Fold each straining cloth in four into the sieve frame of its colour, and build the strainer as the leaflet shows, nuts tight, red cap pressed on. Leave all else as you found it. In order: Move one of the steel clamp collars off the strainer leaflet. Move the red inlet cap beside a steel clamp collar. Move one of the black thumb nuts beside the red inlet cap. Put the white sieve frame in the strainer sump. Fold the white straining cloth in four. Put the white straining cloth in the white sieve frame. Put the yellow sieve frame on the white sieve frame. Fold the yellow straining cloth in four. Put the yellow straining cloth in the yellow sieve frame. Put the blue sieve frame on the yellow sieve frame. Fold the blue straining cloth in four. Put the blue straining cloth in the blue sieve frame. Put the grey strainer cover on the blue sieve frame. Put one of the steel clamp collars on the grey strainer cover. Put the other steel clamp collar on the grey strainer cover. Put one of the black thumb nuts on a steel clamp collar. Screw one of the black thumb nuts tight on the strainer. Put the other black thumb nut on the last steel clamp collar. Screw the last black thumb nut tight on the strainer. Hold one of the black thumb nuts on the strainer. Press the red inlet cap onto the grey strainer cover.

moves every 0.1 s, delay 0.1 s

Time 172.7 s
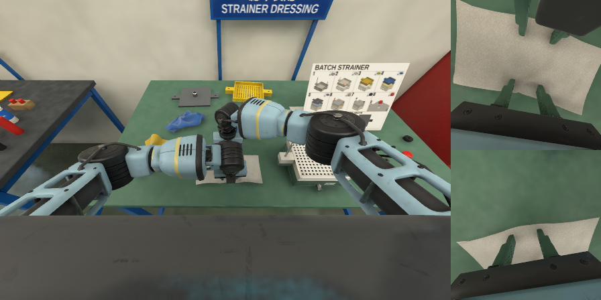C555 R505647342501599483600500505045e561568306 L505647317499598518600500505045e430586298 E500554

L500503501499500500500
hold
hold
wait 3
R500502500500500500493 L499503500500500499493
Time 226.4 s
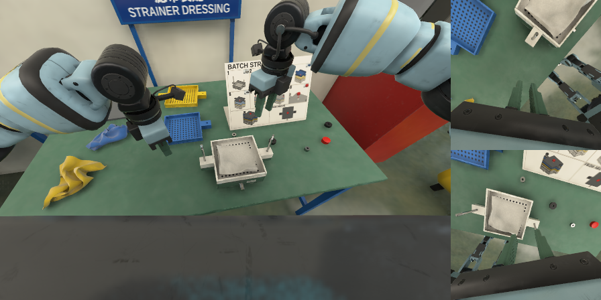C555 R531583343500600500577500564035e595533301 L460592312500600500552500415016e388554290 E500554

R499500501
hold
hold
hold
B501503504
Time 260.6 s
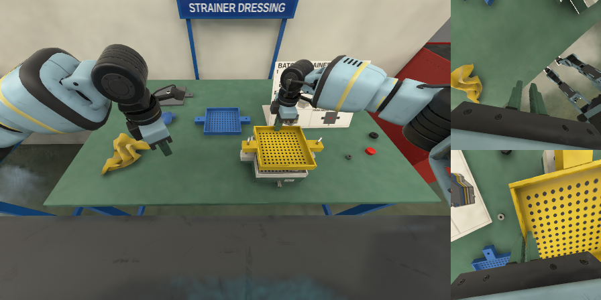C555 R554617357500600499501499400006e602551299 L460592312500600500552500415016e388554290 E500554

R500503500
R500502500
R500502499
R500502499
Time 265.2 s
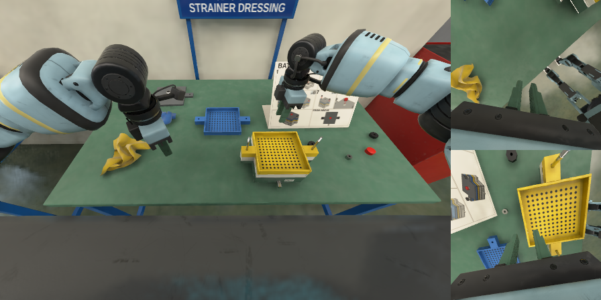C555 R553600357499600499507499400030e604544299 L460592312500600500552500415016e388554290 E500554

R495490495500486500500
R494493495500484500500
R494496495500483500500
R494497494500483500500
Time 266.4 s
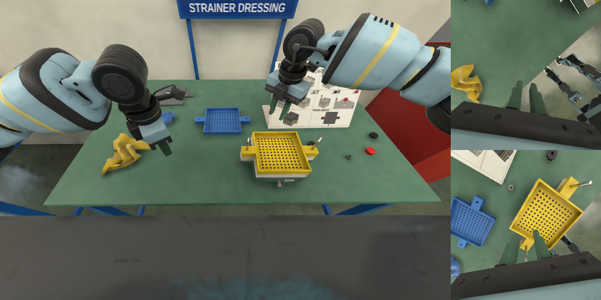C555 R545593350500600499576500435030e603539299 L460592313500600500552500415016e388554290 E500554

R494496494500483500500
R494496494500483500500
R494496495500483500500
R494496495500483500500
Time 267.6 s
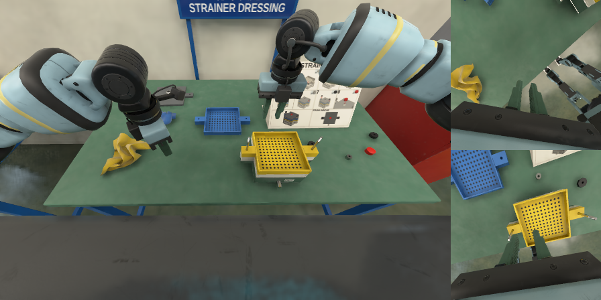C555 R538588343499600500600501500030e602538299 L460592313500600500552500415016e388554290 E500554

hold
hold
R500500500500500500500
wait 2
B500502500
B500505500
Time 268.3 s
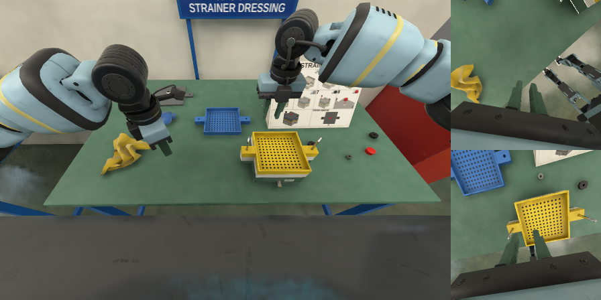C555 R538588343500600500600500501030e601538299 L460592313500600500552500415016e387554290 E500554

B500509500
B501513501
B501517501
B501521500
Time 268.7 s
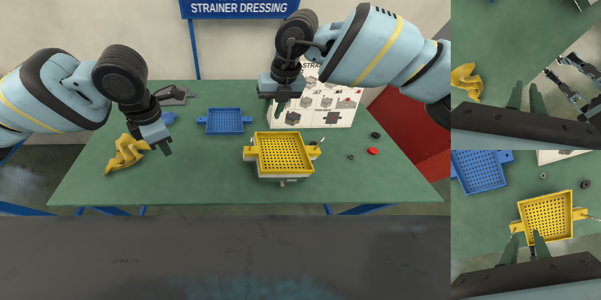C555 R538588343500600500600500501030e600538300 L460592313500600500552500415016e386554291 E500554

B501524500
B501526501
B501528501
B501531501
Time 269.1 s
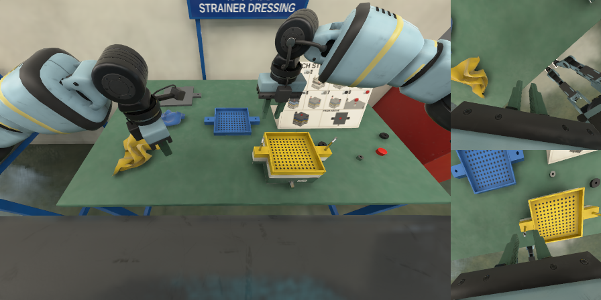C555 R538588343500600500600500501030e601538299 L460592313500600500552500415016e388554290 E500554

B501534501
B501535501
B501537501
B501538501
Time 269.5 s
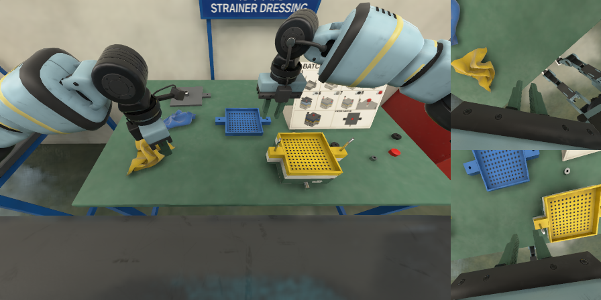C555 R538588343500600500600500501030e601538299 L460592313500600500552500415016e388554290 E500554

B502538501
B502538501
B501538501
B501538501
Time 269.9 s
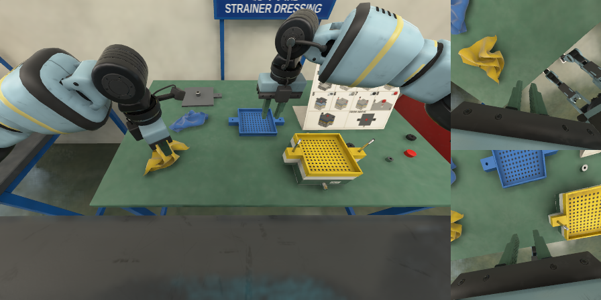C555 R538588343500600500600500501030e601538299 L460592313500600500552500415016e388554290 E500554

B501537502
B501535501
R501500501 B502533501
B502532501
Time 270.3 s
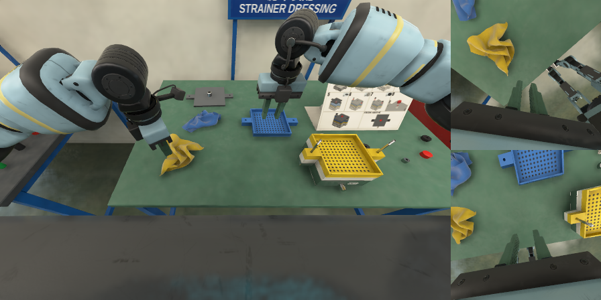C555 R538588343500600500600500501030e600538300 L460593313501600500552500415016e386554291 E500554

B501530501
B501527501
B501523501
B500520500
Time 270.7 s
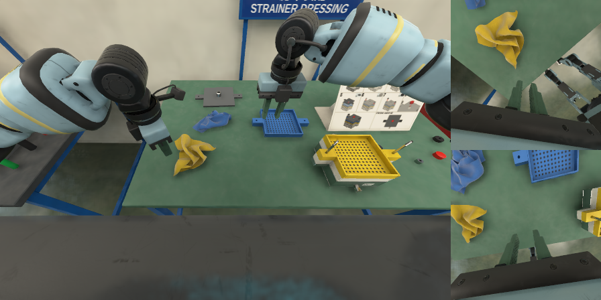C555 R538588343500600500600500501030e601538300 L460593313501600500552500415016e387554291 E500554

B500517500
B501514501
B501510501
B500506500
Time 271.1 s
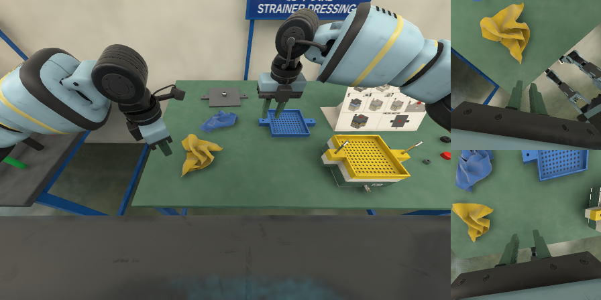C555 R538588343500600500600500501030e602538300 L460592313501600500552500415016e388554291 E500554

hold
hold
hold
hold
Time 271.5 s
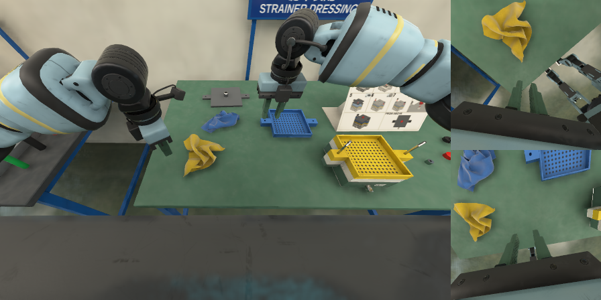C555 R538588343500600500600500501030e601538300 L460592313500600500552500415016e388554291 E500554

hold
hold
hold
R498503501500497500510 L500502504500500500524
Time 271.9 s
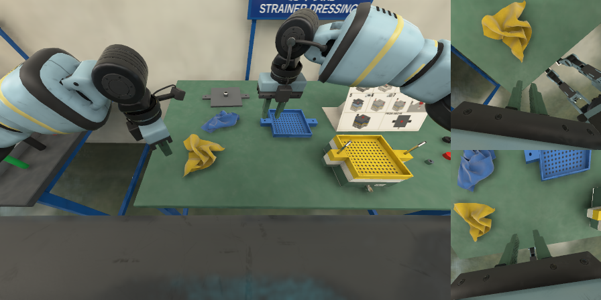C555 R538588343500600500600500501030e601538299 L460592313500600500552500415016e388554290 E500554

R494506502500495500500 L499505508
R490509502500491500500 L498508513500501500500
R487511503500488500500 L497510518500502500500
R485514504500486500500 L497512522500502500500
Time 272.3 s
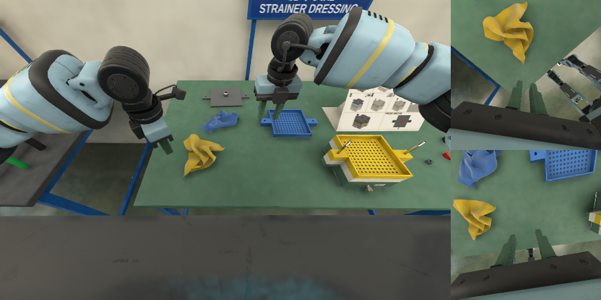C555 R536590343500600500600500509040e599539300 L460594316501600500552500415016e388555291 E500554

R483517505500484500500 L497514525500502500500
R483517505500483500500 L497514526
R483517505500483500500 L497514525501502500500
R482517505501483500500 L497514525501502500500
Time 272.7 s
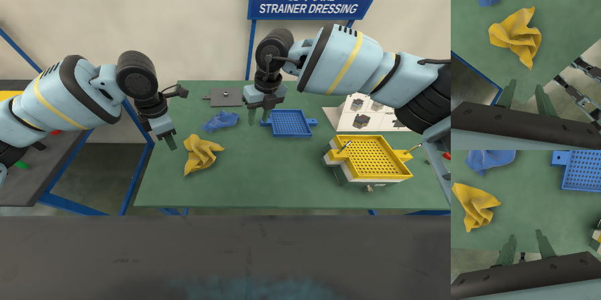C555 R529597345500600499595500532040e593543303 L458600326501600500550499413040e390558292 E500554

R482517504501483500500 L497515525500502500500
R483517504500483500500 L497514525500502500500
R483517505500483500500 L496514526
R482517505500484500500 L497514526501502500500
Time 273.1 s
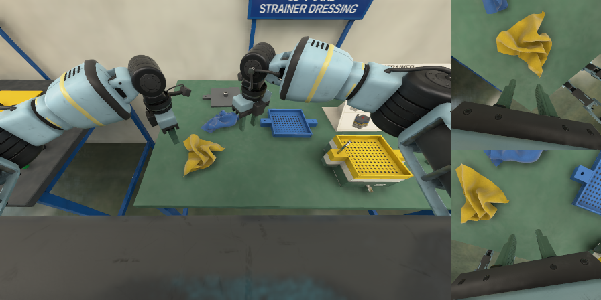C555 R520605348500600500581500558040e584548306 L457607339501600500546499411040e395561294 E500554

R482517504500484500500 L497514525
R482517505501483500500 L497514525500502501500
R483516505501483500500 L497514525500502501500e513500507
R485515504500486500500 L497512522501502500500
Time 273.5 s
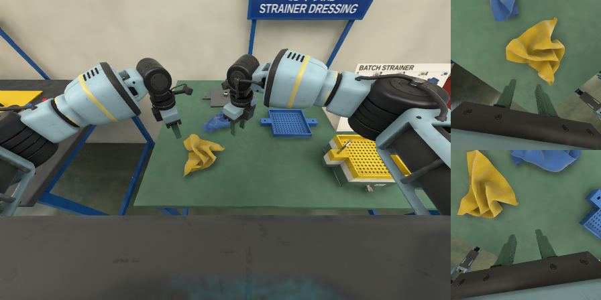C555 R513612349500600500566500575040e577551307 L456613348500600500544500410040e399562297 E500554

R488512503500489500500 L498509518
R492508502500492500500 L498507512
R495505501500495501500 L499505507500501500500
R498502501500497501500 L500502504
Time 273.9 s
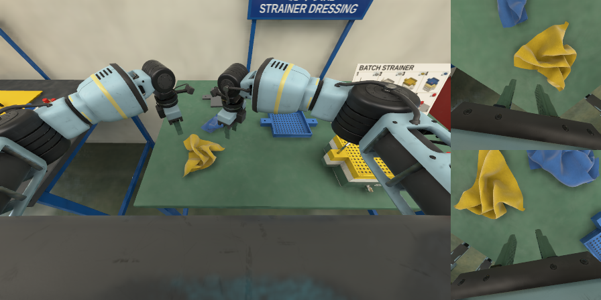C555 R508617351500600500551500586040e571554308 L455617357500600500543500410040e404562299 E500554

hold
hold
hold
R498504501501498500500 L499504501500499500496
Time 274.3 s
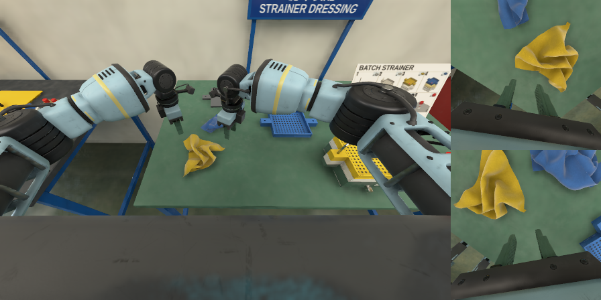C555 R507618351500600500550501587040e570554308 L455617357500600500542500409040e404562299 E500554

R496508502501495500500 L499508503
R494513502500492499500 L500513504500499500500
R493516504500490499500 L500516506500499500500
R491520504500487500500 L499521508500498500500
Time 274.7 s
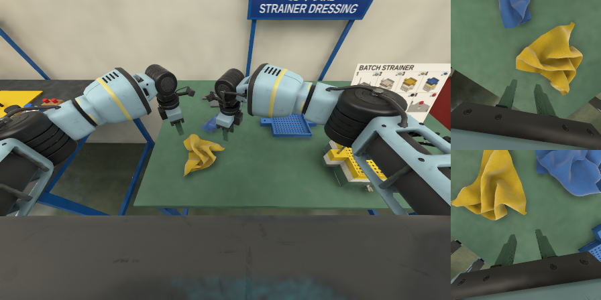C555 R505623352500600500540500592040e567557308 L454623359500600500543500410036e406565299 E500554

R490523505500485500500 L499523509500498500500
R490524505501485500500 L499524508500498500500
R491524505501487500500 L499524508501498500500
R493524504500490500500 L499525506
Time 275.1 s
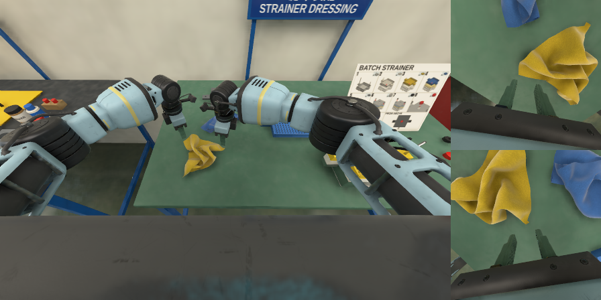C555 R501632354500600501521499598040e561561307 L454632362500600500546499411036e409568300 E500554

R495524502500493500500 L500524504500499501500
R497521501 L500522502
R499518500 L501518501
R500513500 L500512500
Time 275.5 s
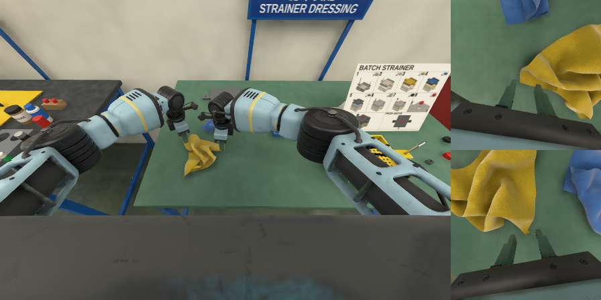C555 R499642355500600500513500599040e555567305 L454642364499600500547500412036e414574300 E500554

R500509500 L500508499
hold
L500501500
hold
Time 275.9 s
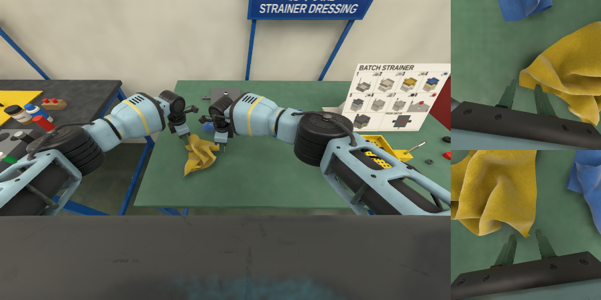C555 R499645355500600501513499599040e554568305 L454645364499600500547500412036e414575299 E500554

hold
R500502500 L500502500500500499500
R500505500500499500500 L500504501
R500506500 L500505501e501499501
R500505500 L501505500e501499501
R500503500499500501500
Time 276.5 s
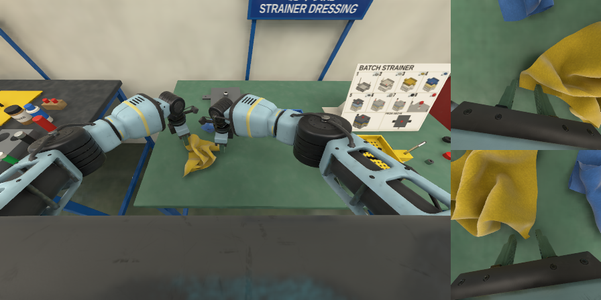C555 R499646355500600501512499599040e554569304 L454646364500600500547500412036e415575300 E500554

hold
R500500500500500500500
hold
hold
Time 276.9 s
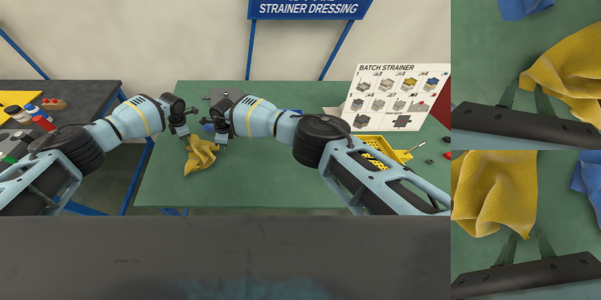C555 R499647355500600500512500599040e553570304 L454647364500600500547500412036e415575300 E500554

R500501501 L500502500
R500502500 L500503500
R500503500 L500503500
R500503500 L500503500
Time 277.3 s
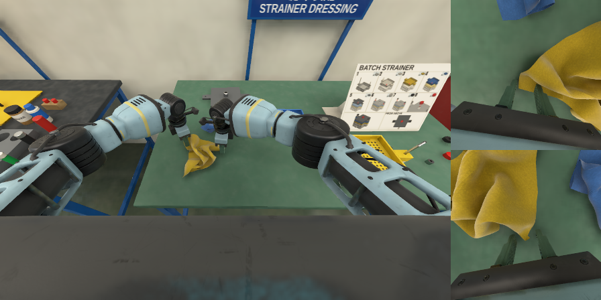C555 R499647355500600500512500599040e553570304 L454647364500600500547500412036e415575299 E500554

R500503500 L500503500
R500503500 L500504500
R500503500
hold
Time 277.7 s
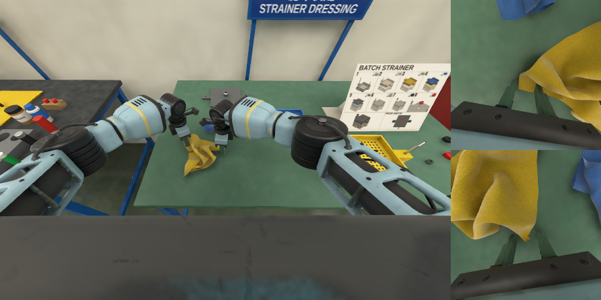C555 R499648355500600500512500599040e553571304 L454648364500600500547500412036e416575300 E500554

hold
hold
L500503500501500500500
hold
hold
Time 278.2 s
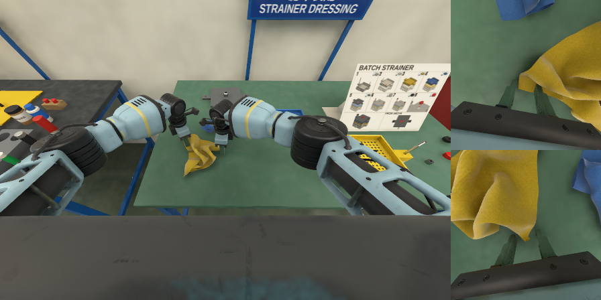C555 R499648355500600500512500599039e552571304 L454648364500600500547500412036e415575300 E500554

R500503500500500500492 L500504500500500500492
L500503500
R500503501500500500492 L499503500500500500492
L499503501500500500492
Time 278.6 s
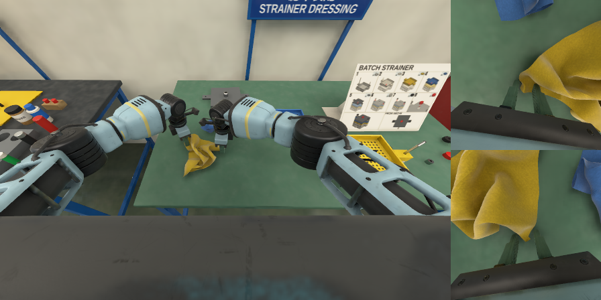C555 R499648355500600500512500599023e552571304 L454648364501600500547500412025e415575300 E500554

R500502500500500500492 L499503501500500500492
L499503501501499500492
R500502501500500500493 L499503501501499500493
L499503500500500501495
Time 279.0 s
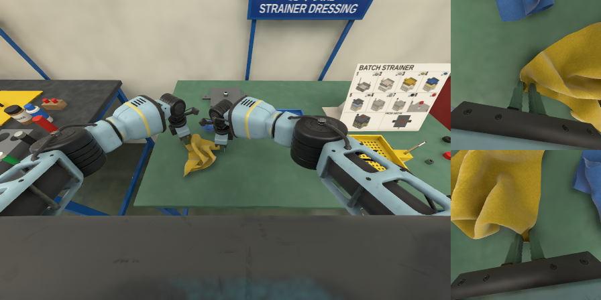C555 R499648355500600500512500599012e552571304 L454648364501600500547500412010e415575300 E500554

R500502501500500500495 L499504500
L499504500500500500497
R500502501500500500495
L499503500
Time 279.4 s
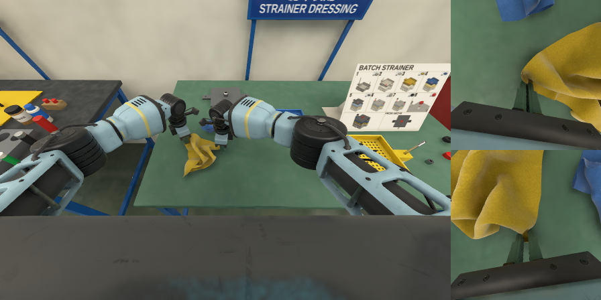C555 R499648355500600500512500599011e552571304 L454648364501600501547500412002e415575300 E500554

hold
L499504500500500500497
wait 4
R500503501
hold
R500502501
hold
hold
hold
L499503500
hold
L499504500
hold
hold
L499503500
R500501501 L499502499
R500499500 L499500500
R500498500 L499499500
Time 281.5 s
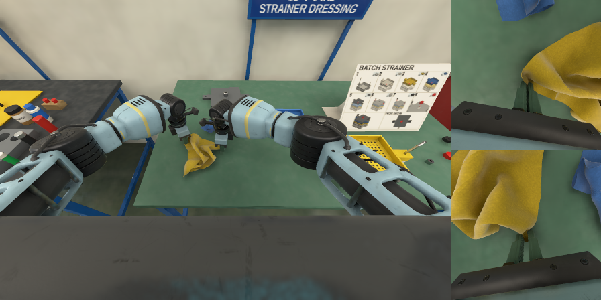C555 R499648355500600500512500599011e552570304 L454647364501600501547500412002e415575299 E500554

R500496501 L499497500
R500495500 L500495499
R500494500 L500495500
R500495500 L500496500
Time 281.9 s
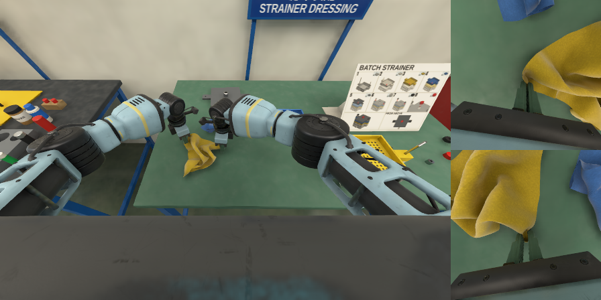C555 R499646355500600500512500599011e553569304 L454646364501600501547500412002e414575299 E500554

R500496500 L500496500
R500497500 L500497500
R500498500 L500498500
L500499500
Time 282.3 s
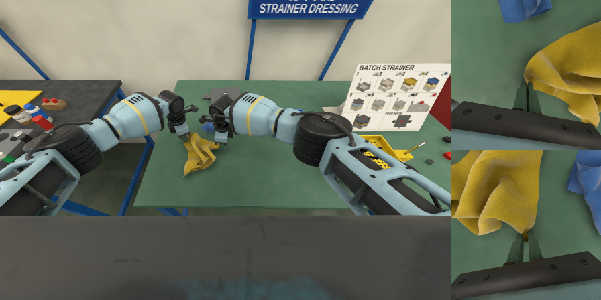C555 R499644355500600500512500599011e554568305 L454644364501600501547500412002e414574299 E500554

hold
R500500500
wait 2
R501497499 L500497499500501500500
R503493499500499500500 L500492498500502500500
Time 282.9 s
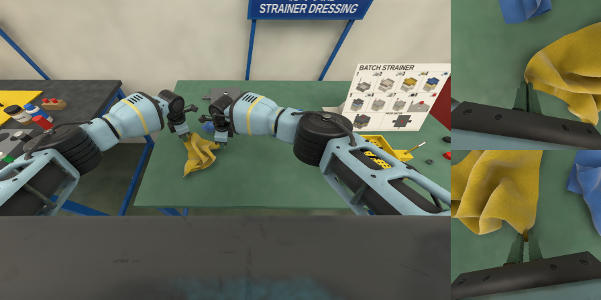C555 R499644355500600500512500599011e554568305 L454644364501600501547500412002e413574299 E500554

R504487499 L499487497500503501500
R504484498500498501500 L499484496499504501500
R506480498500497500500 L499479496499505500500
R507478497500497500500 L499476495500506500500
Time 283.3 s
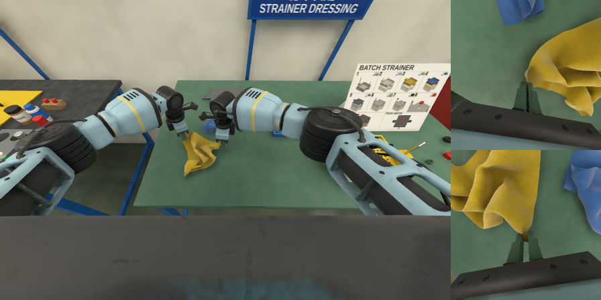C555 R501638354500600500509500600011e559564306 L454638363500600500542500409002e410571299 E500554

R507476497500497500500 L499476494500506500500
R507477497500497500500 L500477494499506500500
R507477497499497500500 L500475495499505500500e493486500
R507477497499498500500 L501476494500505500500
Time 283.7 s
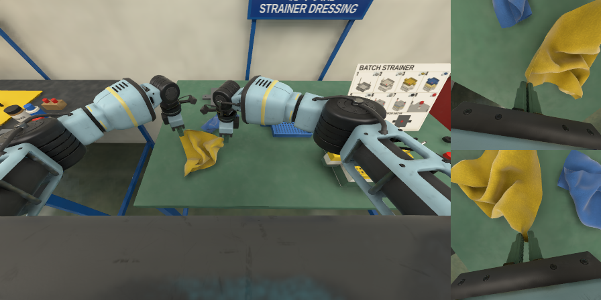C555 R504628353500600501505499600011e566559307 L454627360500600500534500406002e406566299 E500554

R507477496500498500500 L501476493500505500500
R507477496500498500500 L502478493499505500500
R507477495500498500500 L503477493499505500500
R508477495 L504478492500505500500
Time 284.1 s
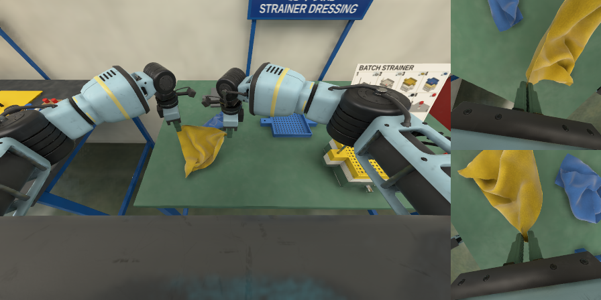C555 R507617352500600500502500600011e571553308 L454617358500600500527500404002e404562299 E500554

R508478494499499500500 L504478491500505500500
R508477494 L505477490500504501500
R507478493 L506478490500504500500
R508478493 L507478490500504500500
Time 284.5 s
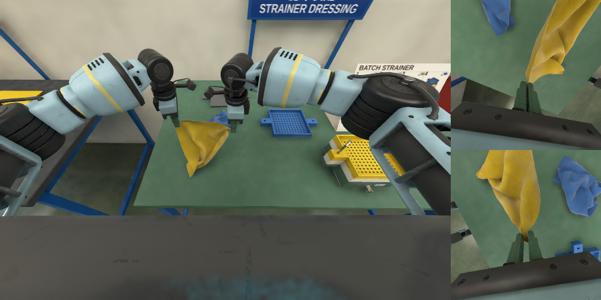C555 R511607349499600500500500600011e576548307 L456607353499600500520500402002e402558299 E500554

R508478493 L506478490499504500500e499487501
R508477493500500500500 L506478490499504500500
R507477493 L506478490500504500500
R508478493 L507479490500504500500
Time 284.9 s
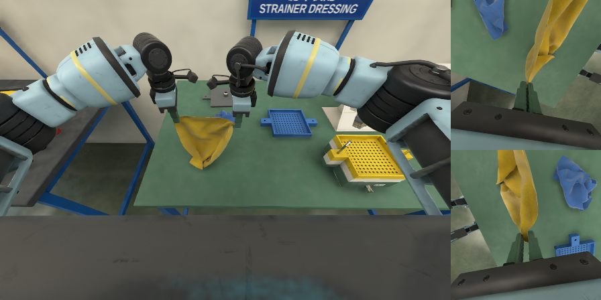C555 R513599346499600500500500600011e580544307 L459598350500600500515500401002e402554299 E500554

R507478493 L507478490500504500500
R508478493 L506478490500504500500
R508478493 L506478490500504500500e500483501
R508478493 L507478490500504500500e500478500
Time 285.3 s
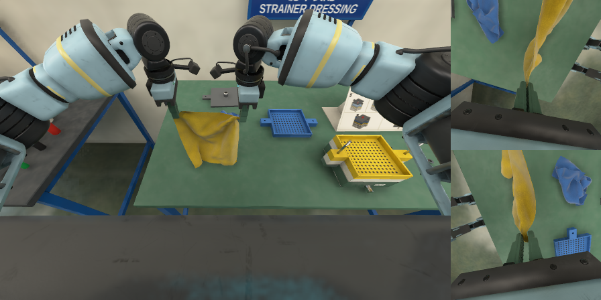C555 R517589343499600500500500600011e584539306 L461589345499600500509500400002e402550299 E500554

R508477493 L506478490500504500500e501481500
R507478493 L506478490499504500500e502481500
R506482494 L506482491499504500500e501481499
R505484495 L505485494500503500500e500485499
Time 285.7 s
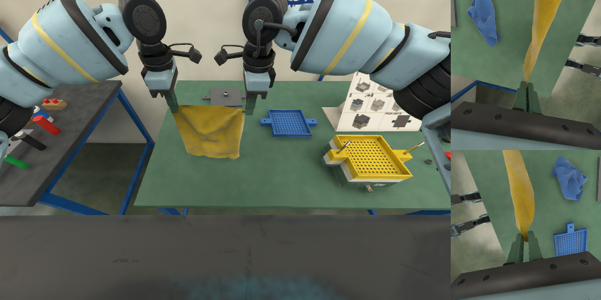C555 R520579340499600500500500600011e588535304 L464579341499600500503500400002e402541300 E500554

R504489496 L503490496500502500500
R503494498 L502494497
L501495498
L500499499
